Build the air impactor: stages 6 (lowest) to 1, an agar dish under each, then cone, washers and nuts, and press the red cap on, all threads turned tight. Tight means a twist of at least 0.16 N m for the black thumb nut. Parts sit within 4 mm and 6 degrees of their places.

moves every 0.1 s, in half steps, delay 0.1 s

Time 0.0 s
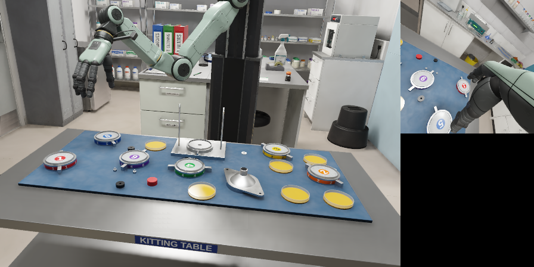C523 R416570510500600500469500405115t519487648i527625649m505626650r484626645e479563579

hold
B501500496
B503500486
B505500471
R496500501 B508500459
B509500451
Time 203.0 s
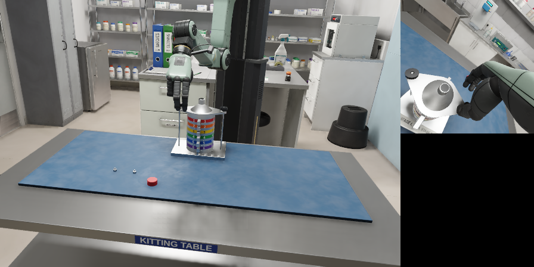C523 R489579503500600500488500401051t521518648i531588650m508588650r487550575e522555604

R460500481t497505500
R456500507t494503500
R464500528t494500501
R486500541t495496501
R507500544t497494501
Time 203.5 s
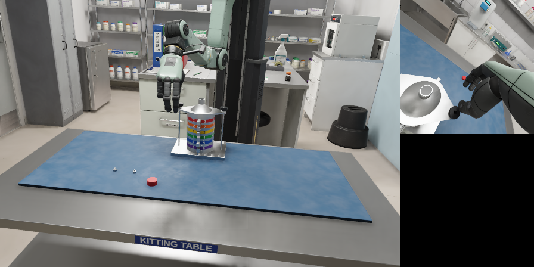C523 R480579500500600500488500401040t519529647i531589650m508589650r487548580e519554600

R526500530t500494501
R540500512t503494501
R541502490t505497501
R529500470t506500501
R510500458t505504500
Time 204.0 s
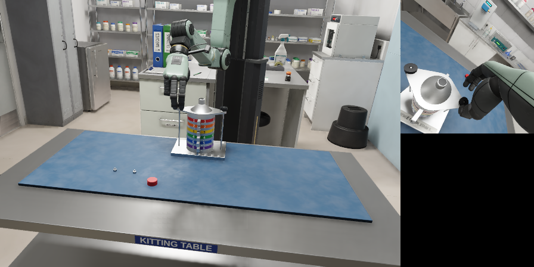C523 R487579506500600500488500401052t516518649i531589650m508589650r487548580e523555606

R489500457t503506500
R468500471t500508500
R456500490t497507499
R458500515t493504499
R471500534t493499500
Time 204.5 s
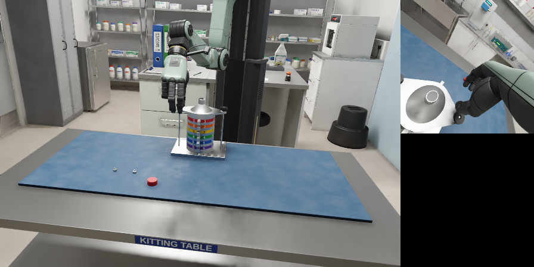C523 R484579498500600500488500401043t525526649i531589650m508589650r487548580e519554599

R494500543t494495500
R517500541t497492501
R535500524t500492501
R542502504t504494501
R536502480t506498501
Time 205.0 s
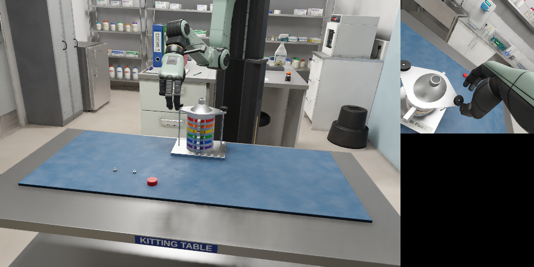C523 R483579507500600500488500401047t513522648i531589650m508589650r487548580e522555606

R524502463t506501500
R501500456t504505500
R478500462t502507499
R462500481t498507499
R455500501t495505499
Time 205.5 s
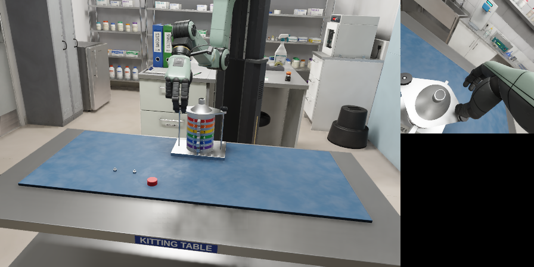C523 R487579499500600500488500401050t525520649i531589650m508589650r487548580e520554601

R463500524t492501500
R478500536t494497501
R491500529t495493501
Rt498493501
Rt500495500
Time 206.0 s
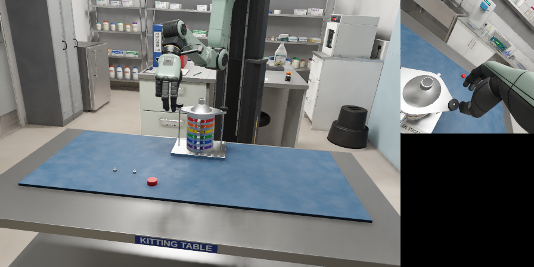C523 R479579503500600500488500401043t517526648i531589650m508589650r487548580e519554602

Rt501496500
hold
Rt502498501
R506500509t502499501
R520500522t502500501
